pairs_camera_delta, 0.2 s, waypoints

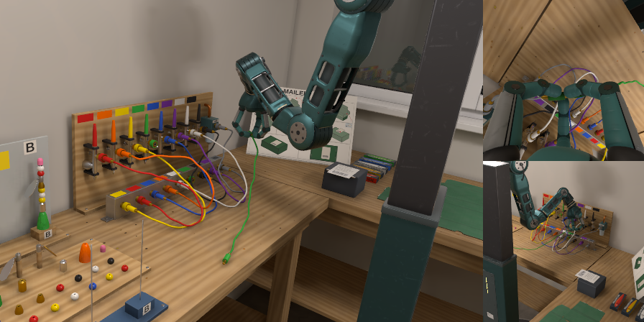R 36 -74 1369, -5 91 40, -33 37 -87, 9, tips 0 -12 135, 9 5 135, -14 8 137. Base. Camera 1403, 10 -94 -32

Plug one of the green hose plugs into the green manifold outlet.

position x=-44 y=-20 z=-4 rotation rx=+1.4 ry=-11.9 rz=-4.9 grip=-9 thumb thumb_x=+0 thumb_y=+7 thumb_z=-6 index index_x=-11 index_y=-7 index_z=-9 middle middle_x=+17 middle_y=-10 middle_z=-11 | base forward=+0 left=+0 turn_left=+0.0
